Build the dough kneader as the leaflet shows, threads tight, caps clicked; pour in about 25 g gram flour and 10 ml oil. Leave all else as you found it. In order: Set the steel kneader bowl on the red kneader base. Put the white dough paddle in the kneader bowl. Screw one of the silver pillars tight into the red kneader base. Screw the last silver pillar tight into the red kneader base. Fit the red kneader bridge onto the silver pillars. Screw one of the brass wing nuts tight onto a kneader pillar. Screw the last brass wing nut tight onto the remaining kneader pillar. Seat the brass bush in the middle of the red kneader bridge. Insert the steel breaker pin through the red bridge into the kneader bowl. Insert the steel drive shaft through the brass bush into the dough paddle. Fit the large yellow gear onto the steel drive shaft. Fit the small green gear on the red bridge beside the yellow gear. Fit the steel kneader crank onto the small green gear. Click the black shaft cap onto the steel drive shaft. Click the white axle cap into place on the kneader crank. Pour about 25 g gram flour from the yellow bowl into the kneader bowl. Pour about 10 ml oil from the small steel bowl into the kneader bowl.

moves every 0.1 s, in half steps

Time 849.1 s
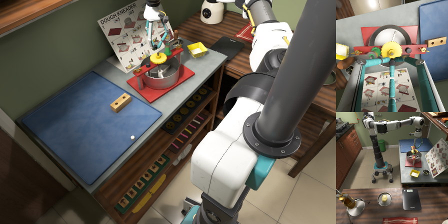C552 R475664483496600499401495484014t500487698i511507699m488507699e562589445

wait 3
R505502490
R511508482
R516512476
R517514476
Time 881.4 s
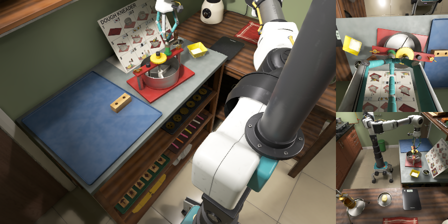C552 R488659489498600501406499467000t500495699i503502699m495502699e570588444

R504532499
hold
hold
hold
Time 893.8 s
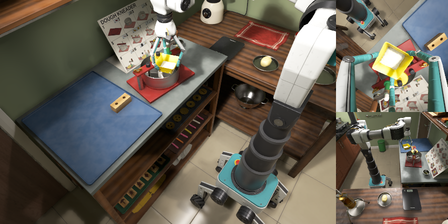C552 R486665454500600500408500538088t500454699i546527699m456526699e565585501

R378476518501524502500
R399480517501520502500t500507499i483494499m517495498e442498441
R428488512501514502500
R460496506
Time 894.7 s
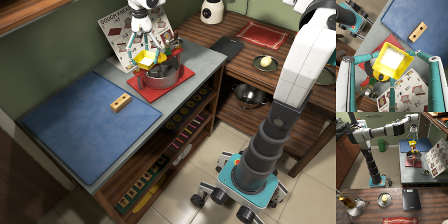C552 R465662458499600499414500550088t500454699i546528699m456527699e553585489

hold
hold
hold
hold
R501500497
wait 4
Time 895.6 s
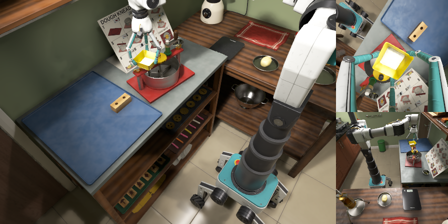C552 R466663458499600499414500550088t500454699i546528699m456527699e553585489

R501494497499502509500
R503492497495504516500
R506492498492504528500
R509496501489502537500
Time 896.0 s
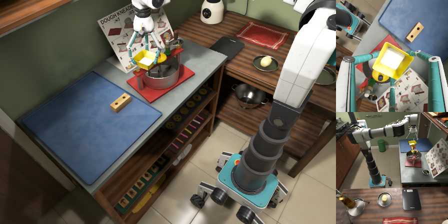C552 R465662458492600497415494552088t500454699i546528699m456527699e557586494

R513498502488500548500
R518500503484500555500t500504499m518495498
R521506502484500562500
R523514501483500564500m517495498
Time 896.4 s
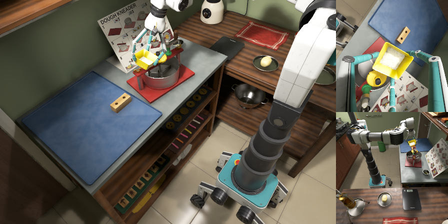C552 R465662458463592490420473554088t500454699i546528699m456527699e574592508

R527518500483498564500i483495499e634594565
R530516501483498564500
R532508502483498564500t500504500
R532504502483498564500m518494498
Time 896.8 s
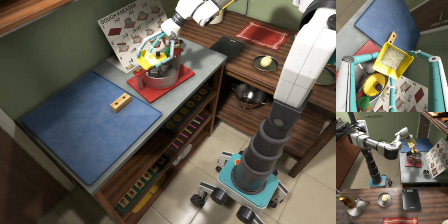C552 R468664459432571482433452557088t500454699i546528699m456527699e596609517

R532498502484500564500i482495498
R530496503485500559500m517495498
R528496504487500552500
R523496505489500545500i483495499
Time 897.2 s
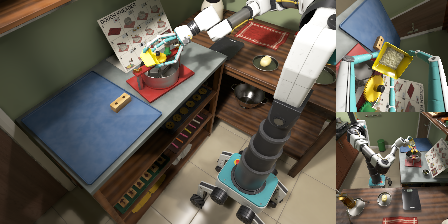C552 R471662459414546477450439561088t500454699i545528699m456527699e616631516

R518498505492500536500
R515498502494500529500
R513498500495500525500
R511500501495500523500
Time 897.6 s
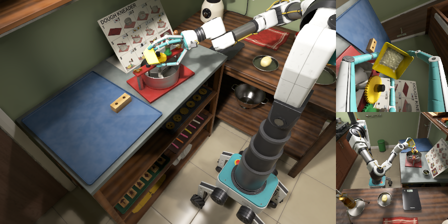C552 R474660460407527475463433564088t500454699i545528699m456527699e627646509

R511500501495500523500
R511500501495500523500
R511500501495500523500
R513500500495500523500
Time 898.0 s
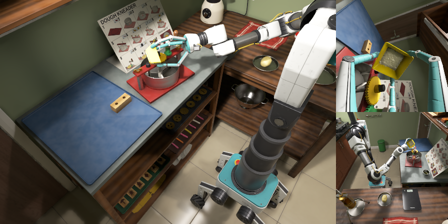C552 R476659460405514474471431566088t500454699i545528699m456527699e633657501

R511500501495502523500
R513502500494502521500
R510506499494500521500
R511512501494500521500
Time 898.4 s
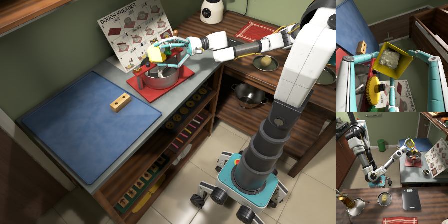C552 R478659461404502474480430569088t500454699i545528699m456527699e637667490

R509514501495500518500
R508512500498502513500
R506506498499502509500
hold
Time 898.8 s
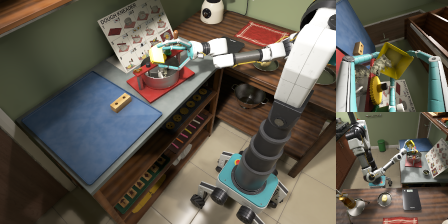C552 R479661461404491474487430570088t500454699i545528699m456527699e639674481

hold
hold
hold
hold
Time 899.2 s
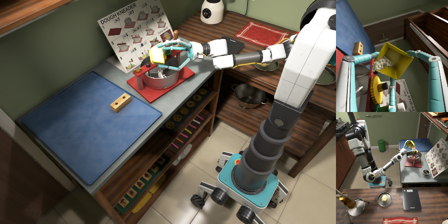C552 R479661462404490474488430571088t500454699i545528699m456527699e639675480

hold
R494488494503500491500
R489478491506498479500
R481474491509498468500
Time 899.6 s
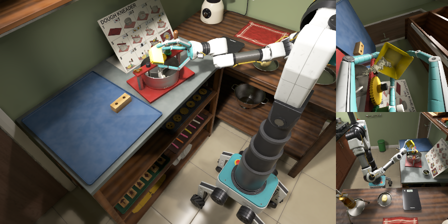C552 R479660461404495474485430570088t500454699i545528699m456527699e638672484

R477482493511500457500
R473490494513500450500
R473494494515502447500e425344622
R475500493514500445500e415350596
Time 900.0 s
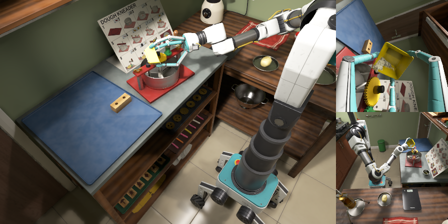C552 R475659460405517474470431566088t500454699i545528699m456527699e628650506

R476502489514500445500e410360573
R475502487514498445500
R474502489516498445500
R474500489516500445500
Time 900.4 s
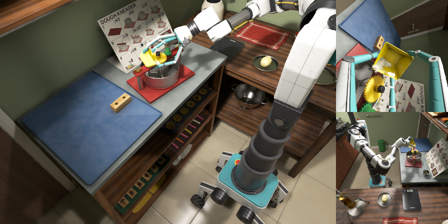C552 R470662459416550477448440561088t500454699i545528699m456527699e612628516

R474496489515500447500t500504500
R476492489515500447500
R480486490513500450500
R500480492513498460500
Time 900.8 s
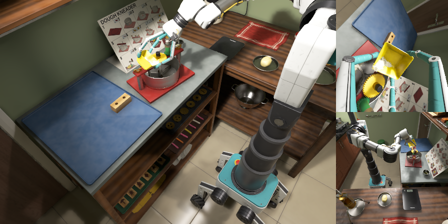C552 R468664459432571482433451557088t500454699i545528699m456527699e593609516

R522474497511494476500
R558464505512490486500e525446513
R588450512513484489500e553440521
R608442523517480486500
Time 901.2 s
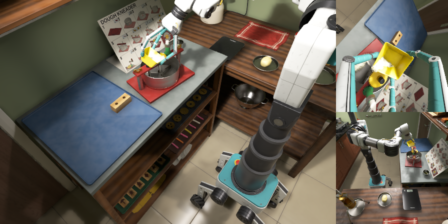C552 R473660459444582485425458551088t500454699i545528699m456527699e593599517

R617442532518476484500
R616450549518476484500
R614460563518474484500
R608472577518474484500
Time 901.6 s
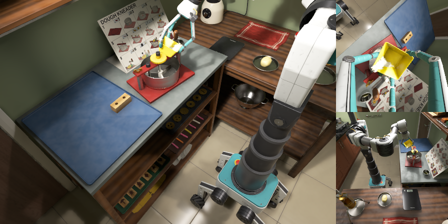C552 R495651467454588487415460534088t500454699i545528699m456527699e608590521

R603480587517474482500e597470509
R597488595515474483500
R593494601515476483500
R589504604514474483500
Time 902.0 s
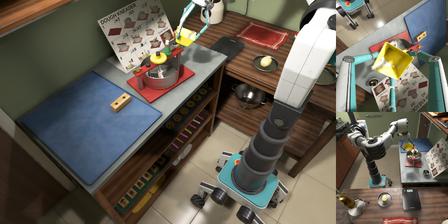C552 R510649481463592489408465520088t500454699i545528699m456527699e624586522

R583514604515474483500
R573534605515472481500e554510498
R562554602515470481500e539512498
R545576597514470479500
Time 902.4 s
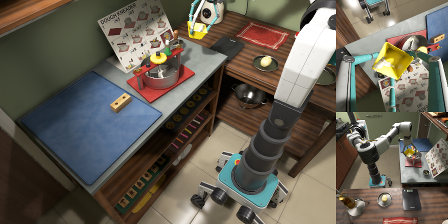C552 R526654501475596492403475500088t500454699i545528699m456527699e634588522

R530594587513470481500
R514608577513472481500
R503618568511472482500
R496622566509472482500e451538503
